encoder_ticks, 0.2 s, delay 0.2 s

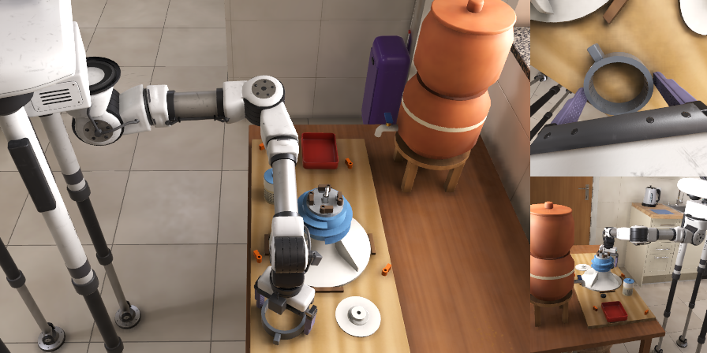R joints 6 94 106 99 88 74 -146, 540 -412 37, -1 1 -100, 66 -75 -1, 110. Torso joints 625. Camera 326 -967 1078, 20 67 -72, 96 -29 1
2112,3113,3249,3180,3052,2894,388,110,625

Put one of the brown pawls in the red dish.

2090,3151,3210,3195,3012,2925,386,110,625
